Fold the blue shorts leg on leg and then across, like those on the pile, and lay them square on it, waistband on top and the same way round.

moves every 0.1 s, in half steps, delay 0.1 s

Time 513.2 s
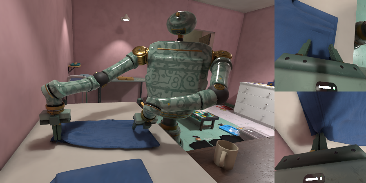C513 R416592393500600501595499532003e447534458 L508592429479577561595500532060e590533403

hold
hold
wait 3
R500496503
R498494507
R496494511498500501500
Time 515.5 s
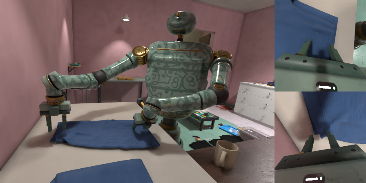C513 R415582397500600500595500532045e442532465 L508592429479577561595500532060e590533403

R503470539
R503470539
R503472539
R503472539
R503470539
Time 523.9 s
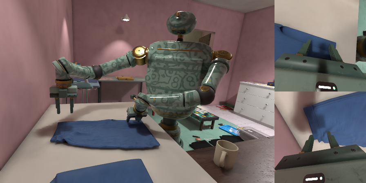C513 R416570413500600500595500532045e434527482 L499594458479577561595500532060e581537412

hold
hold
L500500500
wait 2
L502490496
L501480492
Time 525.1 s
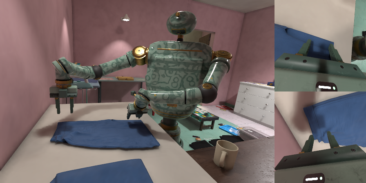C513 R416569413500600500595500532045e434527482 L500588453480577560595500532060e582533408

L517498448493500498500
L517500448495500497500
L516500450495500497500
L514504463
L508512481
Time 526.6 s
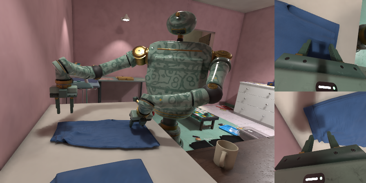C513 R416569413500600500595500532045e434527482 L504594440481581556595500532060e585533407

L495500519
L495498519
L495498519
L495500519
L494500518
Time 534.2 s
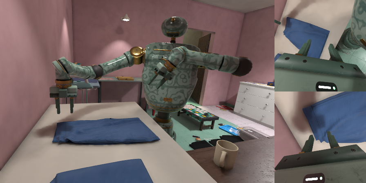C513 R416570413500600500595500533045e434526482 L524537451447582523578537550060e623501424

B498499502
hold
hold
hold
R500504500 L509498495493512501503
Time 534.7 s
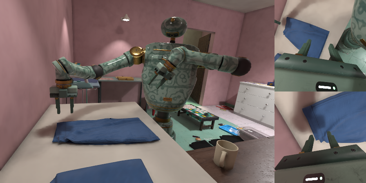C513 R416569412500600500595500532045e434526482 L524537452447582522578537551060e623501425

R500508500 L518496490486522499506
R500510500500498500500 L523496487483526498500
R498510501 L521496485483528498503
R498510501 L521496485484528500500
R500510500 L521496488484526500503
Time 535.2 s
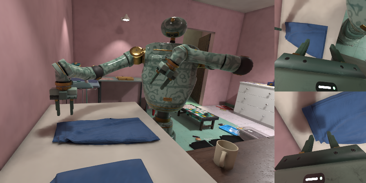C513 R416572412500600500594500533045e435527482 L529536448452585522587542526069e626500425

R500510500500498500500 L521496488483526498500
R498510501 L521496488483528498504
R498512501 L523496487483528498500
R500512500500498500500 L521496485483526498503
R500510500 L520496486483526498500
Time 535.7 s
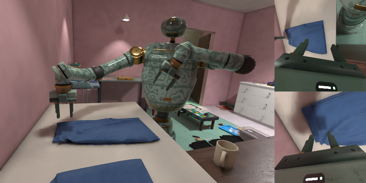C513 R416576412500600500594500535045e435528481 L535536444459589520590543496079e629498425

R500510500 L521496488484526500503
R499510498 L521496488484526500500e507504502
R499510498498498501503 L523498487483526498503
R498510501 L523498487483526498500
R498510501 L521496488483528498503
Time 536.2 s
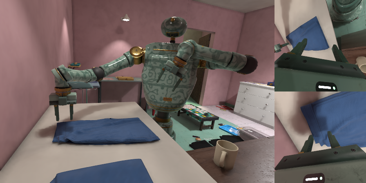C513 R415579412500600500593500536048e436530481 L540535441463592515586540468085e632498426

R500508500 L520496486483528498500
R500510500500498500500 L521496485485526497503
R500512500 L523496487485526497500
R500510500 L521496488484526500503
R500510500 L521496488484526500500
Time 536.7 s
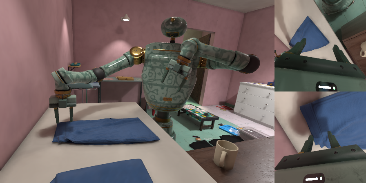C513 R415582412500600500593500537048e437531481 L546534437467594510574532441094e635497426

R498510501500498500500 L521496485483526498503
R498510501 L521496485483526498500e513508503
R499510498 L521496488483528498503
R499510498500498500500 L521496488483528498500
R498510501 L523496487483526498504
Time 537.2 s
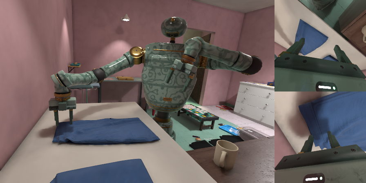C513 R415585411500600500593500538048e438531480 L552533433470595503557521420100e638499427

R498510501 L523498487484526500500
R500510500 L521496488484526500503
R500510500500498500500 L520496486483526498500
R500512500 L520496486483526498503
R500512500 L521496488483526498500
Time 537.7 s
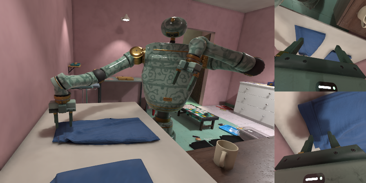C513 R414588411500600500592500539048e439532479 L557532429470595496535507407110e643500429

R500508500 L521498488486524499500
R498504501 L514498491492516499500
hold
hold
hold
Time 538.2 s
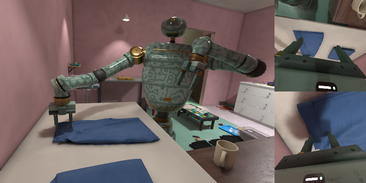C513 R414589411500600500592500539048e439533479 L560532427470595493523500403110e646502430

R504506502500498500504
R505514503500498500506
R507518505
R507518505498500501500
hold
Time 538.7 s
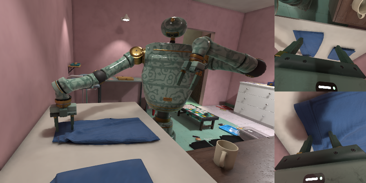C513 R415593412500600500592500540054e440534480 L560532427470595493524500403110e646502430

hold
hold
R500500500
R500504500
R501506502
R501506502
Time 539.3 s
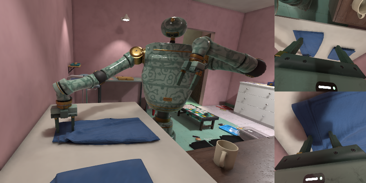C513 R416594412500600499592500540054e440535480 L560532427470595493524500403110e646502430

R500506500
R500506500
R501506502
hold
hold
R501506502
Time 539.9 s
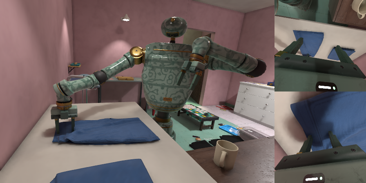C513 R416595412499600499592501540054e440535480 L560532427470595493524500403110e646502430

R501506502502500499493
hold
R504506502500500500490
R505506503
R507508505502500499494
R507506505
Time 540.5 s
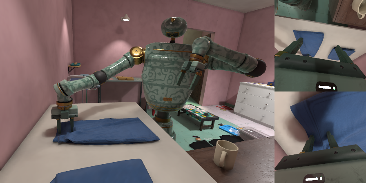C513 R416595412499600499592501540037e440535481 L560532427470595493524500403110e646502430

R508506504500500500494
hold
R507508505502500499493
R507508505
R507508505502500499495
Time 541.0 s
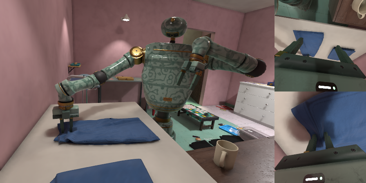C513 R417595413499600499592501540026e440536482 L560532427470595493524500403110e646502430

R507508505
R507508505502500499492 L498500501
R507506505
R507508505502500499493
hold
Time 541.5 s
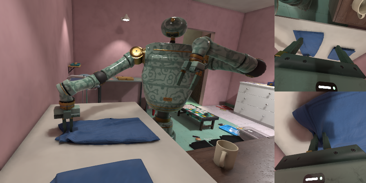C513 R419595413499600500592501540010e439536483 L560532427470595493524500403110e646502430

R507506505502500499496
R507506505
R507508505
R507508505
R507506505
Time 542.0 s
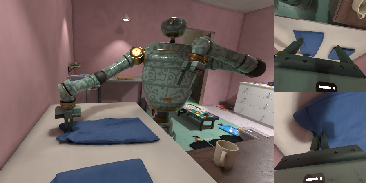C513 R420595413499600500592501540008e439536483 L560532427470595493524500403110e646502430

hold
hold
R503508503
hold
hold
R501506502
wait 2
R501488502498500501500
R503476503498500504500
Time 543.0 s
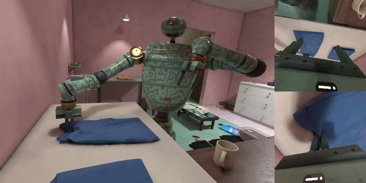C513 R420594414499600499592501540008e439536484 L560532427470595493524500403110e646502430

R505470503497500505500
R507468505496500508500
R509466505496500508500
R509466505498500507500
R509468505498500507500
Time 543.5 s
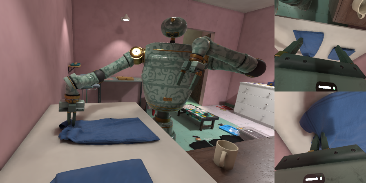C513 R422585415492600496591509540008e435534489 L560532427470595493524500403110e646502430

R512468506496500508500
R516468507496500508500
R518468509498500507500
R518470509498500507500
R518470509496500508500
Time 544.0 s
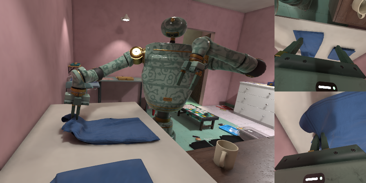C513 R426577417485599493590517539008e432530492 L560532427470595493524500403110e646502430

R520472509496500508500
R523472512498500507500
R526474513498500507500
R526474513496500508500
R526476513496500508500
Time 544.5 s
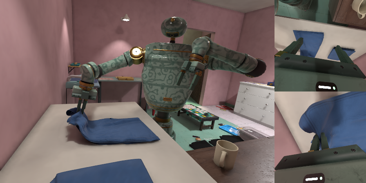C513 R432570419477597490589525539008e429527495 L560532427470595493524500403110e646502430

R529478513498500507500
R530478514498500507500
R530478514496500508500
R531480513496500508500
R533482515497500505500
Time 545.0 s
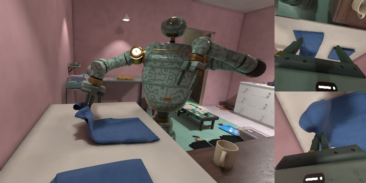C513 R440564423470595487587533538008e428524495 L560532427470595493524500403110e646502430

R534484516498500507500
R534486516496500508500
R535488515496500508500
R533488515498500507500
R520492509
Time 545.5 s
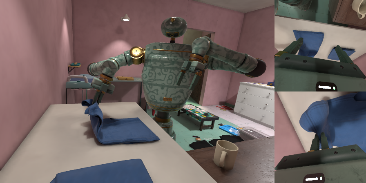C513 R450561427464592484584540537008e428523494 L560532427470595493524500403110e646502430

hold
R501500502
hold
hold
hold
